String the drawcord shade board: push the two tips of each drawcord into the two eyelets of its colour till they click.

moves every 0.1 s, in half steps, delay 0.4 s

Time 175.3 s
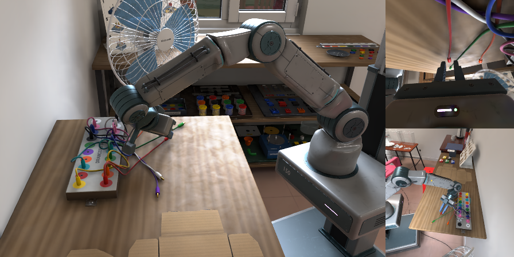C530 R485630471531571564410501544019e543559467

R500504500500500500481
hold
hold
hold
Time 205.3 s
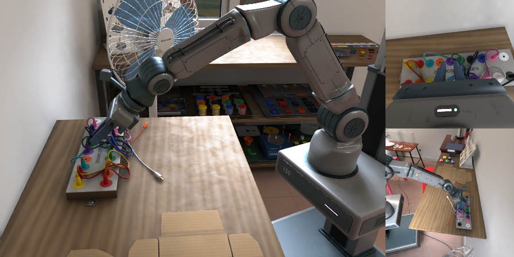C530 R442618445433574494493502600019e560544471

R586502461457550407500
R586510461459550406500
R583520463461550409535
R578528466462546415500
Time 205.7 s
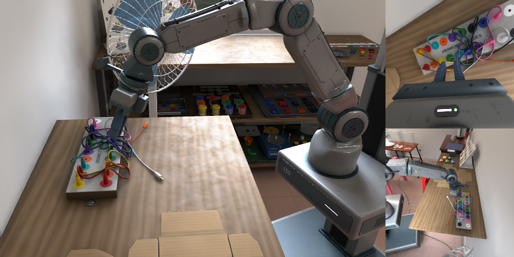C530 R458613439471595488525519595019e559544473

R564532475468538428500
R547534481477528446500
R528534488486518469500
R513532494494508487500
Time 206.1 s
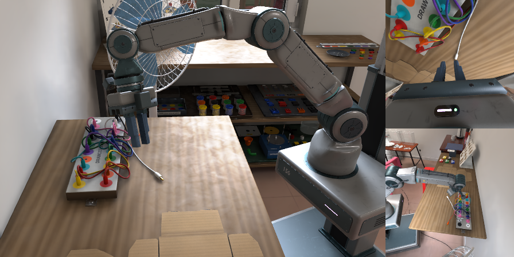C530 R475615431524589461567514573036e547554476

R504528500
R500520500
R498512501
hold
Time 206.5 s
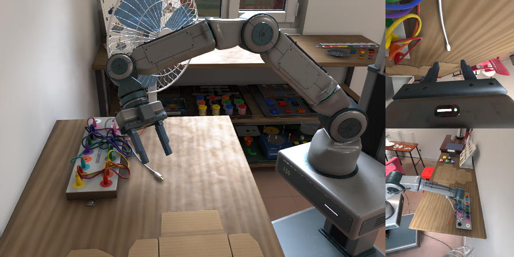C530 R484621427541571443581500558054e542558481

R500502500
hold
hold
R500504500500500500465
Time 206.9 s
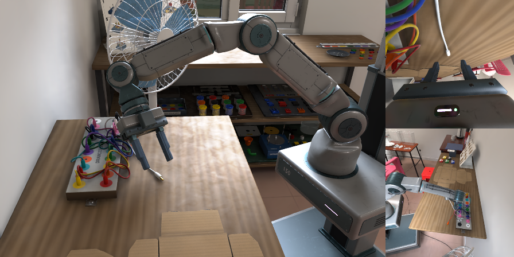C530 R484625427541571443581499558054e542559481

R500510500
R498518501
R497524499499498498500
R497526499
R497526499
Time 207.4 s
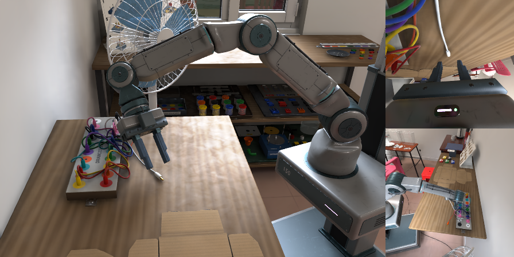C530 R484626427541571443581499558022e541559481

R500520500
R500514500
R501506502
hold
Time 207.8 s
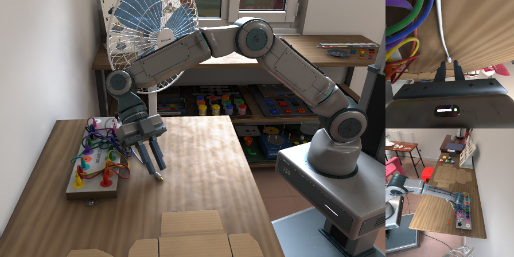C530 R483630427542570443581499559019e540561481

hold
R500506500501500502481
hold
hold
hold
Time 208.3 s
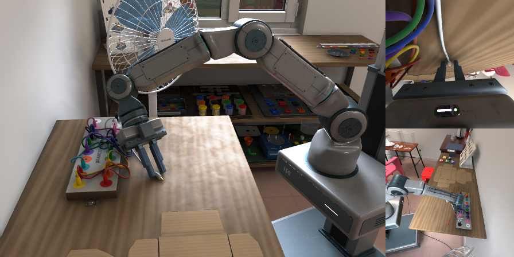C530 R483632427542570443581499559019e539562481

hold
hold
R500500500
R498494501
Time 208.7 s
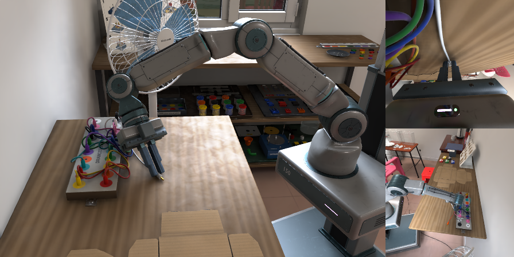C530 R483632427542570443581500559009e539562482

R494480506502498503500
R488468514505494511500
R471460534511486526500
R452456552518478541500
R433454574524470555500
R422454587530466564500
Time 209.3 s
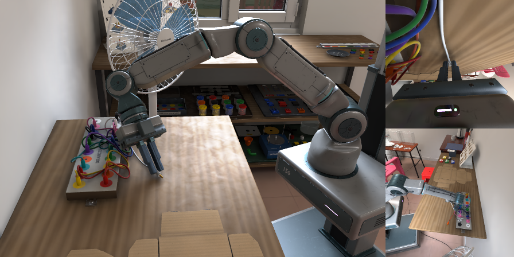C530 R482630428541572444580501560009e540561481

R414456597532462572500
R411458599534460575500
R410466602535458577500e546454521
R411474604534458578500
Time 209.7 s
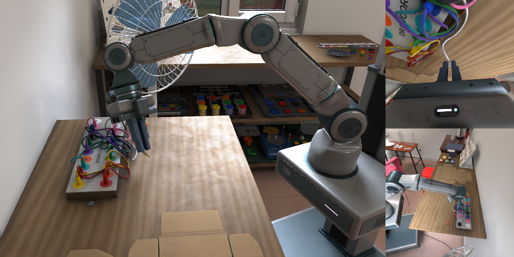C530 R472621440524589461566515574009e543558481

R413486603532458576500
R417496598533462573500
R427506584528466565500
R439510570523472554500
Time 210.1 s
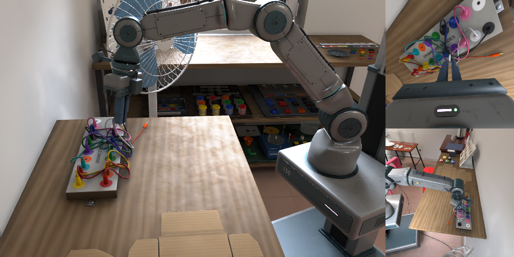C530 R453613461481597485531521593009e550550482

R459520548516482537500
R477526528509490523500
R490528511
R498528504501498502500
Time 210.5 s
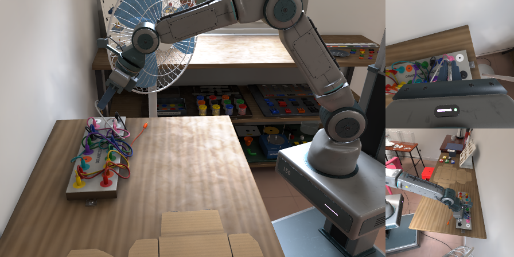C530 R437613480440580493498507600009e557544489

R500524500
R500516500
R500510500
hold
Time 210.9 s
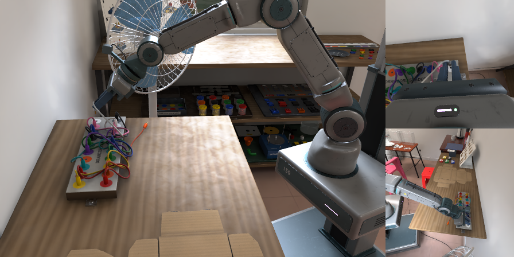C530 R433618485430571493491500600009e557545494

hold
hold
hold
R500504500498500501500
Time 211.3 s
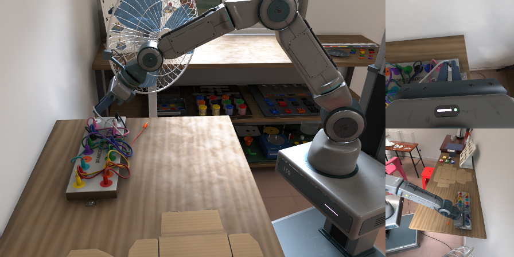C530 R433621485430571493490500600009e556546494

R500508500
R501510502
R500508500
R500508500
R500510500
R500512500
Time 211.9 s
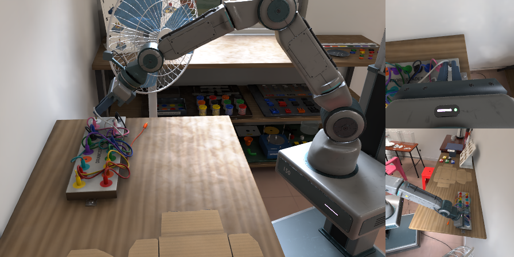C530 R433622485430571493491501600009e555546495

R500514500
R500514500
R500510500501500497500
hold
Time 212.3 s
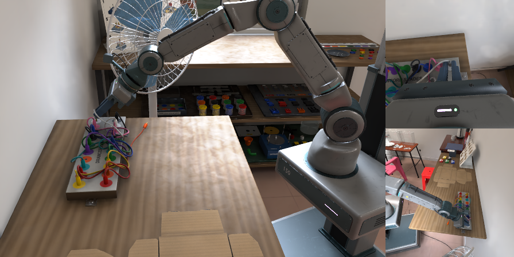C530 R433623485430571493491501600009e555547495

hold
R500512500
R500518500501500497500
R500524500500500496500
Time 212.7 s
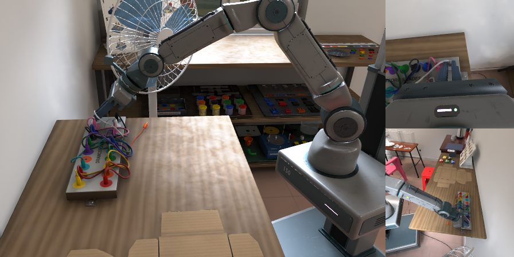C530 R433624485430571493491501600009e554547495

R500530500500500493500
R500530500
hold
hold
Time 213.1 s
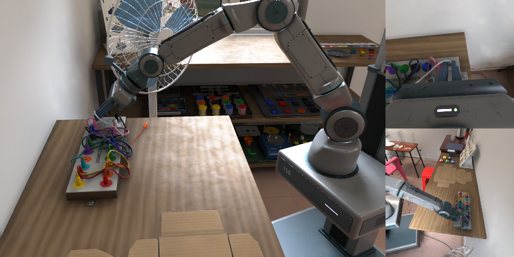C530 R433625485429570493491500600009e554547494

hold
R500512500501500497500
R500504500500500500500
R500498500
R500494500
R500494500500500500500
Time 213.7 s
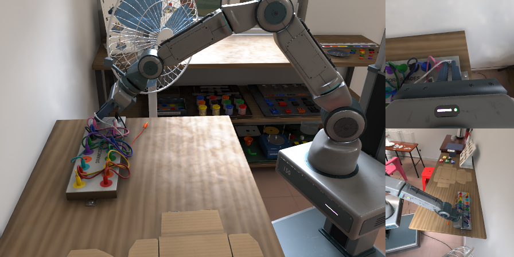C530 R433626485430571493491500600009e554548494

hold
hold
R500494500499500503510
hold
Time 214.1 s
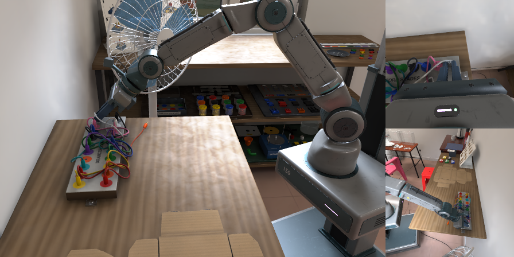C530 R433626485430571493491500600009e554547494

hold
hold
hold
R505494501
R510486501
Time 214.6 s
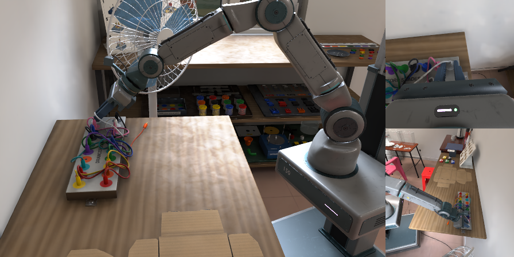C530 R433625485429570493491501600019e554547495

R517474501
R524468502502498496500
R535460504512488486500
R543460504524478474500
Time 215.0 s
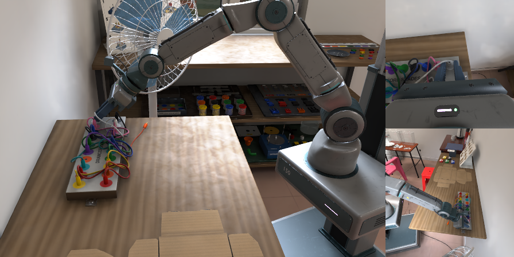C530 R433625486429570493491501600019e555547495

R550466505539466460500
R554476504552456447500
R555486502560448437500
R555496502563444431500
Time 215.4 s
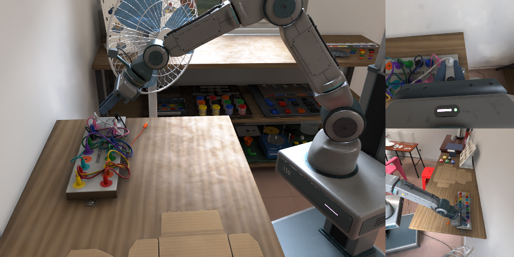C530 R438618486432573493487498599019e560543495

R555502502567442429500
R556504503568442428500
R556510503566442432500
R552516501562446436500
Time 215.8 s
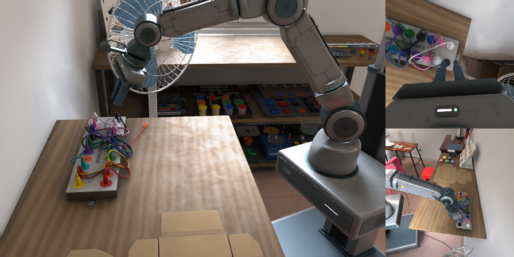C530 R449613487462592505454476586019e558544492

R545522501554454446500
R535528500543464455500
R522532501526478473500
R510534501513490487500
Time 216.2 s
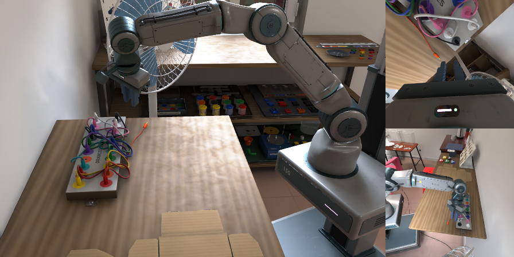C530 R460613487500591541414479546019e546553481

R503532501
R500530500
R500522500
R500516500
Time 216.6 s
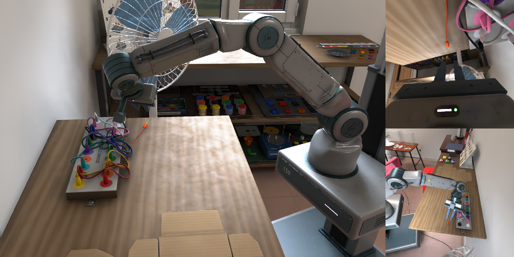C530 R468618487512573568402499518019e543558473

hold
hold
hold
R500504500
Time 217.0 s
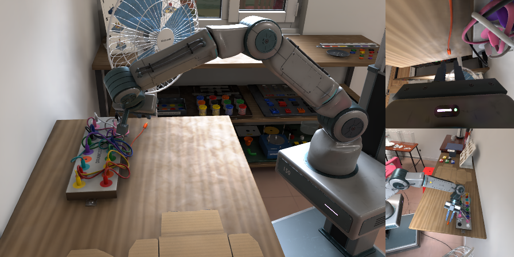C530 R468624488512571570401500517019e542559472

R500510500e495504508
R500518500
R501522502
R500524500499500498500
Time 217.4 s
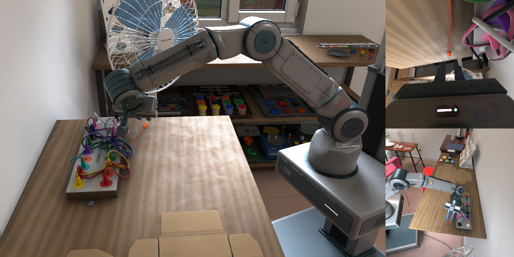C530 R468625488512571570401500517019e542559472

R500524500
R500522500
R500516500
hold
